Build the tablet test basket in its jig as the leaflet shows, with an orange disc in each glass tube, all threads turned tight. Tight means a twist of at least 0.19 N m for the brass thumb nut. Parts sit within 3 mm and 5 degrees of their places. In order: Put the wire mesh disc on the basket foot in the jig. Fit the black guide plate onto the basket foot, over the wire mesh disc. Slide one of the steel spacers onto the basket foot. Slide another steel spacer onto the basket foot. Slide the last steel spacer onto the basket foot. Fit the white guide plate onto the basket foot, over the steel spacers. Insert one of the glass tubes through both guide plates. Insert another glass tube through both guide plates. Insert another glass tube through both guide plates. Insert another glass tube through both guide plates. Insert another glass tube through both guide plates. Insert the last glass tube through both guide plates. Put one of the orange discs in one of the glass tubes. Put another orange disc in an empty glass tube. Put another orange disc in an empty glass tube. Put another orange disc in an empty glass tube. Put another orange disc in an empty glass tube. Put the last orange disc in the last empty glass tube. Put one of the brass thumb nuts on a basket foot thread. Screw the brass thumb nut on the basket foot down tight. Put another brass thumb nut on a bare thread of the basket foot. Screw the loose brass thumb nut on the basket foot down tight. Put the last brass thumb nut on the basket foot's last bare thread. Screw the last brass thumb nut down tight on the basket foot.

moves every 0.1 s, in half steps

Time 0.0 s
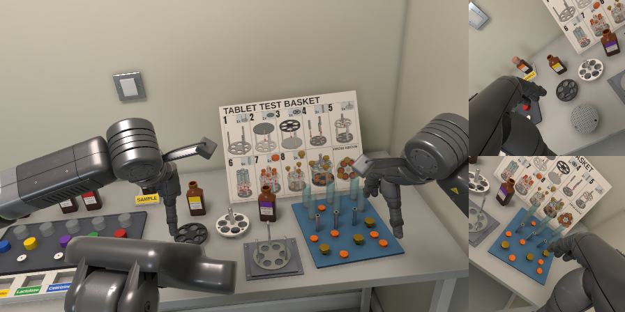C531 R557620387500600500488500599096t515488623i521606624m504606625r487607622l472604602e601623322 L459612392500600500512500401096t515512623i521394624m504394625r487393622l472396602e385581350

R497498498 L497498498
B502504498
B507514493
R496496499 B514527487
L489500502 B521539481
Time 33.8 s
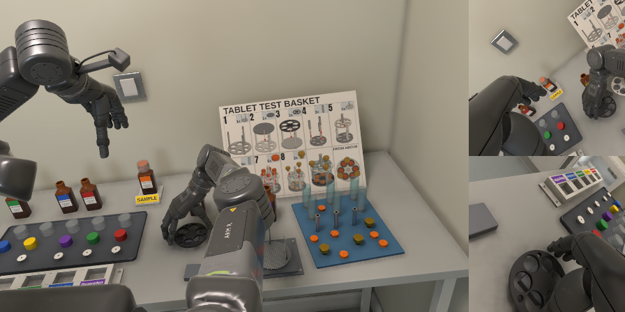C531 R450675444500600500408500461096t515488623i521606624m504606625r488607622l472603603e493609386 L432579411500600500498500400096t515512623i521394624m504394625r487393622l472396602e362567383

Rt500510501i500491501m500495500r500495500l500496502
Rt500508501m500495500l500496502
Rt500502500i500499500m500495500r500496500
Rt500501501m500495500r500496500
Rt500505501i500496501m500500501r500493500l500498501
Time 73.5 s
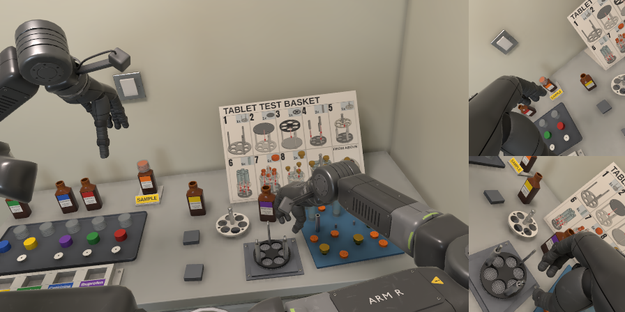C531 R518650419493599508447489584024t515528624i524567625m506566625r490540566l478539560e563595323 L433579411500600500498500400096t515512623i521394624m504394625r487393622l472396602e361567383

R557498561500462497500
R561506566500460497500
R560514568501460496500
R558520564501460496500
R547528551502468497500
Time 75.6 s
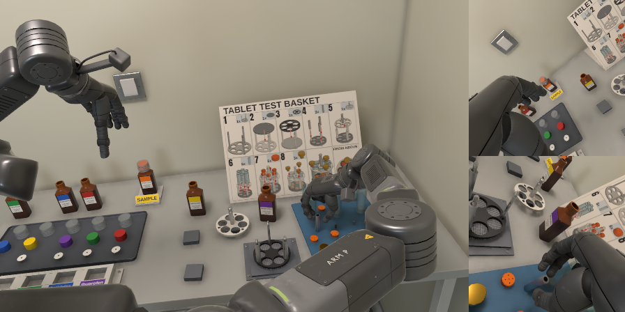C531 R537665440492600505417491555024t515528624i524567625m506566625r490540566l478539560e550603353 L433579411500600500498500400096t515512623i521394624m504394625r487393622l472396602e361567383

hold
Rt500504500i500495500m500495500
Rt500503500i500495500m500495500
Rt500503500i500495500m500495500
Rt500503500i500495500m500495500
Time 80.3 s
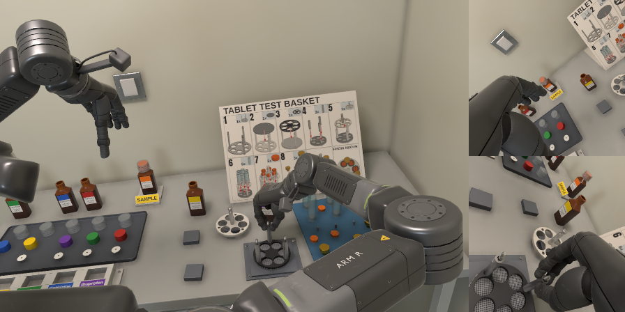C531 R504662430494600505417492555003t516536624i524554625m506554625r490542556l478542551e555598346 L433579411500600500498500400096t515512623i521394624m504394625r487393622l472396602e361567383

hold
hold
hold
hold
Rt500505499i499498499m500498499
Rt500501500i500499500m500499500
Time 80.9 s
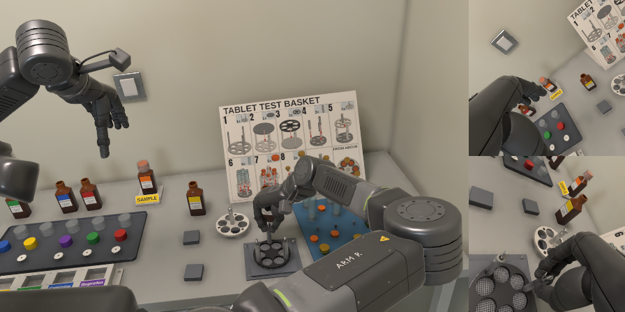C531 R504662430494600505417492555003t516536624i524554625m507554625r490542556l478542551e554598346 L433579411500600500498500400096t515512623i521394624m504394625r487393622l472396602e361567383

Rt500499500i500501500m500501500
Rt500499500i500502500m500502500
Rt500498500i500502500m500503500
Rt500497500i500503500m500503500
Rt500493500i500508500m500509500r500500503l501498502
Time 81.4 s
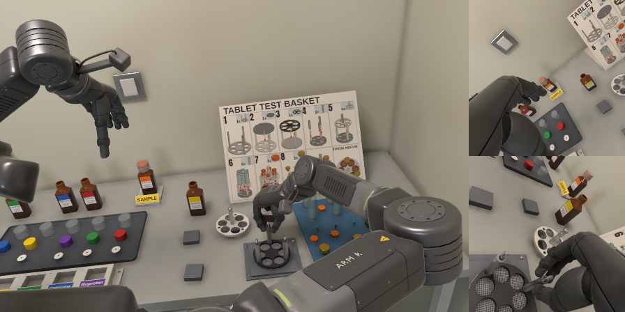C531 R504662430494600505417492555009t516533624i525557626m507557626r490542556l478542551e554598346 L433579411500600500498500400096t515512623i521394624m504394625r487393622l472396602e361567383

Rt499495500r500499504l501497503
Rt499498500r500498507l500498505
Ri499502500l500499504
R498488499r500500504e499490502
R498472499r500500502l501500502
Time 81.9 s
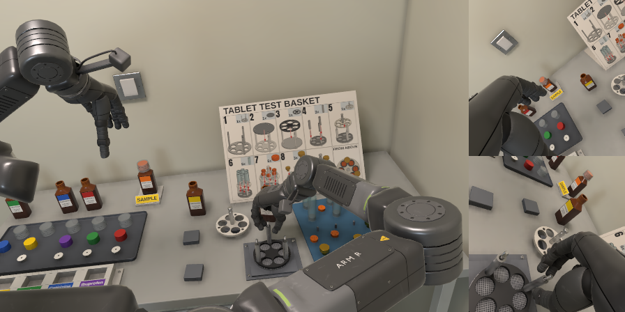C531 R504662430494600505417492555020t515529624i524564626m507565626r490541563l478539557e554598346 L433579411500600500498500400096t515512623i521394624m504394625r487393622l472396602e361567383

R498458499r500500502
R498458496l500500502
R500466497r500500502l500500502
R498482499
hold
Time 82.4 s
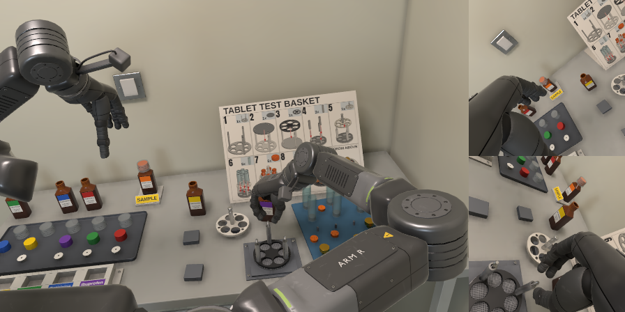C531 R504654430494600505417492555020t515529624i523564626m507565626r490541566l479539559e555595345 L433579411500600500498500400096t515512623i521394624m504394625r487393622l472396602e361567383

hold
hold
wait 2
R494484501t500497500i500503500m500503500
R488472506
R470470521
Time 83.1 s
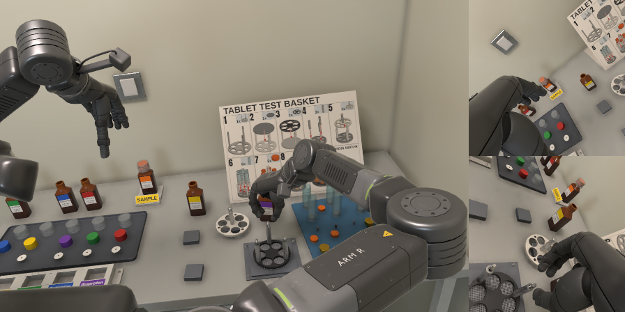C531 R503651430494600505417492555024t515528624i523566626m507567626r490541566l479539559e554594346 L433579411500600500498500400096t515512623i521394624m504394625r487393622l472396602e361567383

R453480538
R434490554502500501500e458492561
R426498562e448494569
R424506561502500501500e443500570
R430512556
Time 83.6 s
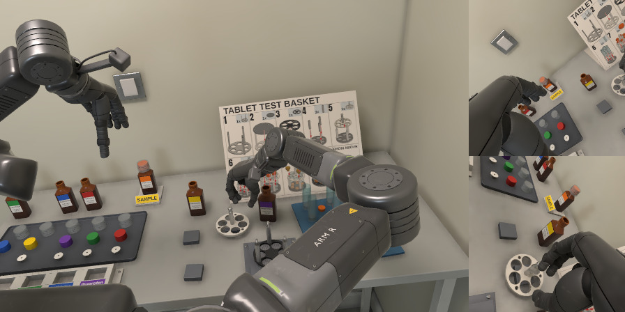C531 R488650444493600505417491555026t515527624i523567626m507568626r490541566l479539559e544593361 L432579411500600500498500400096t515512623i521394624m504394625r487393622l472396602e361567383

R444518544502500501500
R462520529
R482514512
hold
hold
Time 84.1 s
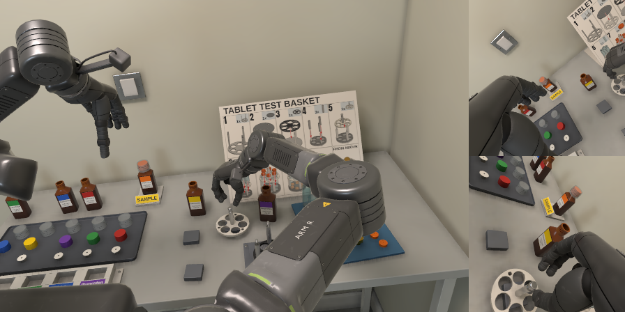C531 R479654451492600505417491555026t515527624i523567626m507568626r490541566l479539559e536595368 L433579411500600500498500400096t515512623i521394624m504394625r487393622l472396602e362567383

hold
hold
R498518499
R500538497
R498546496
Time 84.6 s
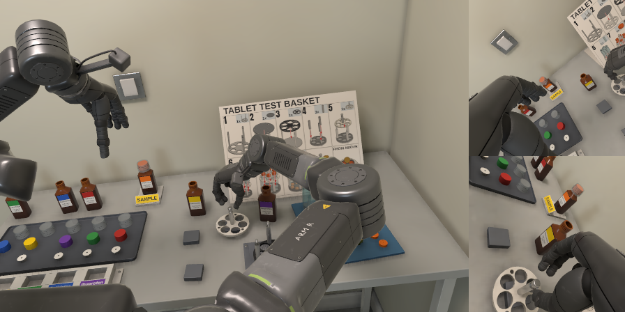C531 R479657451492600506417490555026t515527624i523567626m507568626r490541566l479539559e536597368 L433579411500600500498500400096t515512623i521394624m504394625r487393622l472396602e361567383

R498542496
R497540498e493520507
R498534499e493516507
R498522499e495510504
hold
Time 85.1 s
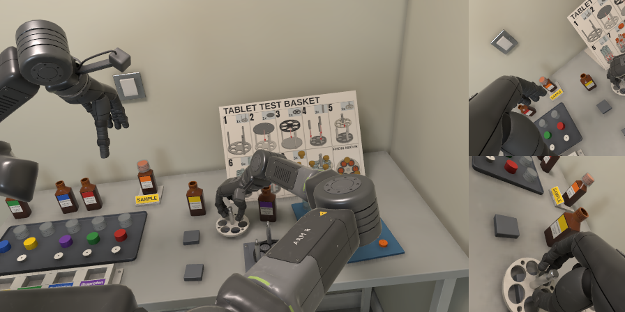C531 R480668451492600505417490555026t515527624i523567626m507568626r490541566l479539559e535602369 L433579411500600500498500400096t515512623i521394624m504394625r487393622l472396602e361567383

hold
hold
Rt500506500i500494500m500494500
hold
Rt500506500i500494500m500494500
Rt500505500i500494500m500494500
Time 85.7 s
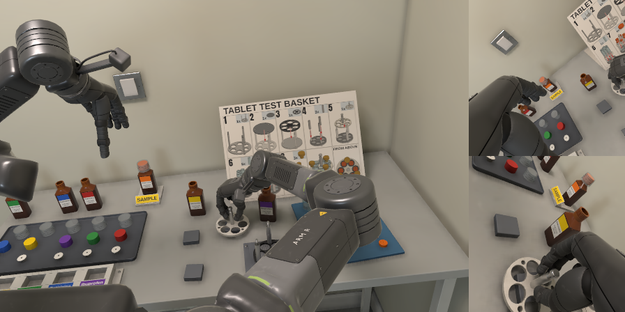C531 R479668451492600505417490555014t515532625i524561626m507562626r490541566l479539559e535602369 L433579411500600500498500400096t515512623i521394624m504394625r487393622l472396602e362567383

Rt500505500i500494500m500494500
Rt500505500i500494500m500494500
Rt500505500i500493500m500493500
Rt500501499i500498499m500496499
R498498496t501508498i499496498m499496498r500500499
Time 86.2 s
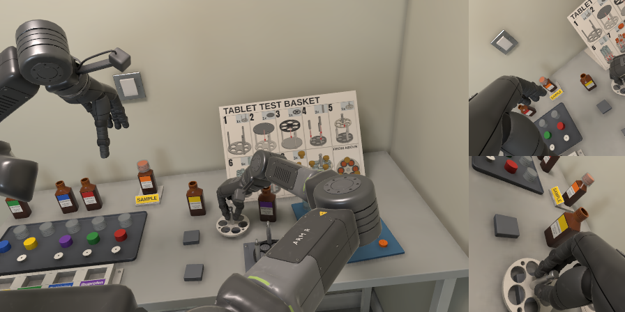C531 R479668451492600506417490555005t515535625i524555626m507555626r490541566l479539559e535602369 L433579411500600500498500400096t515512623i521394624m504394625r487393622l472396602e362567383

Rt502515495i498494497m499495496r500500497l501500498
hold
Ri498492497m500495497r500500497l501500497
R498484499r499500497l501500497
R500462497
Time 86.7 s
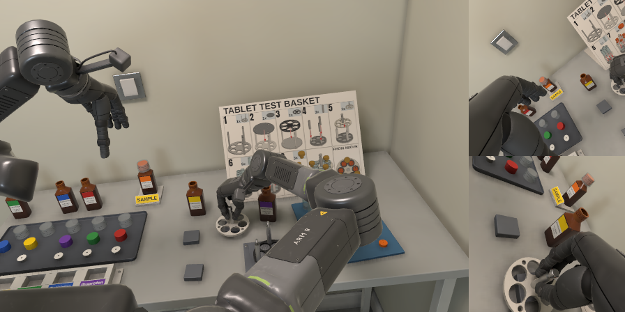C531 R480666451492600505417490555003t515537624i524556626m506554625r490541562l480539556e535602369 L433579411500600500498500400096t515512623i521394624m504394625r487393622l472396602e362567383

R504434491500498500500t501513496r500500497l500500498
R514416478500494500500l500500498
R529410459500490500500t501514495i498491497m499494498r500501497l500500498e535460468
R544420443500486500500t502516494i498490496m499493497l500501498e545466454
R555438431500484500500t502518493i498489496r500501497e551478443
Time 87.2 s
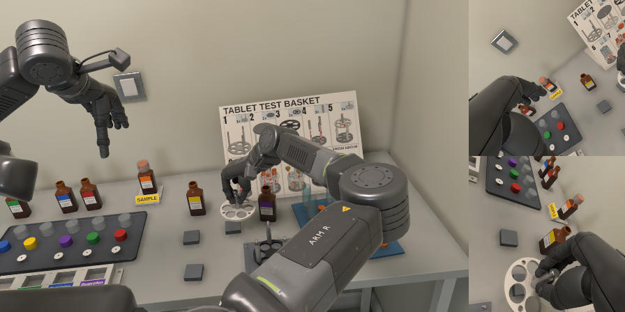C531 R485649444492600505413490549002t515538624i524556626m506554625r490541558l479539553e543593362 L433579411500600500498500400096t515512623i521394624m504394625r487393622l472396602e362567383

R562456421500482500500l500501499e553490437
R564474418500480500500r500501498l500501499e549502435
R564492415497478500500e546508429
R554504428497482500500
R541518446498486499500t503516494i496488495r499501499l500501499
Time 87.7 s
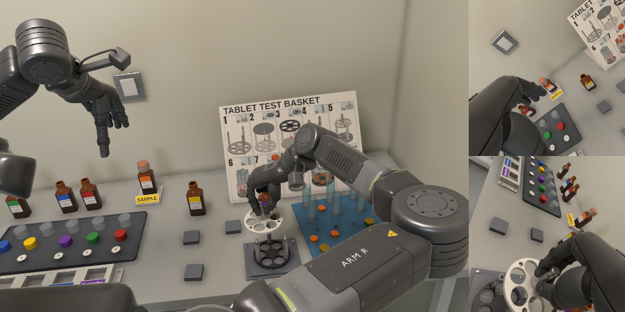C531 R502644422491600504406490533000t514539624i525556626m506553625r490542556l478541551e555593345 L433579411500600500498500400096t515512623i521394624m504394625r487393622l472396602e361566383

R525522466
R508510486500496500500
hold
hold
hold
